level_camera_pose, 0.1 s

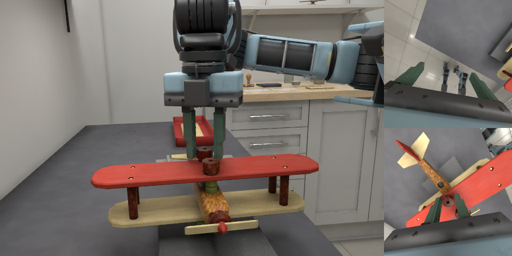R 16 143 456, 0 100 0, 95 0 -31, 33. L 219 86 177, 0 100 0, -37 0 93, 110. Base. Camera 288, -1 22 97, 100 3 0
R504536364500600500595500469033 L555521294500600500463500593110 B500500500

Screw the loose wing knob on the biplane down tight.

R504536364500600500595500469000
